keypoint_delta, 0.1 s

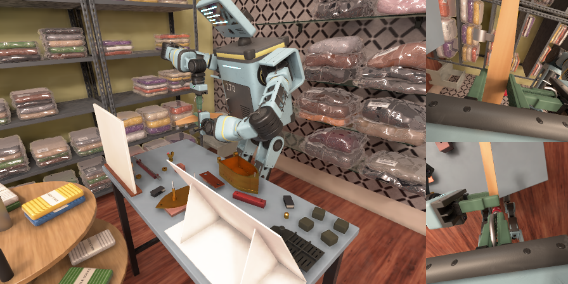R -82 349 1257, 0 100 -2, -52 2 86, 4. L -102 407 1242, -47 1 88, 0 -100 1, 35. Base. Camera 609, -1 40 91, 100 3 0

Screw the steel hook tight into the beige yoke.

R499500500513500478488500522 L502499501497534498497466499
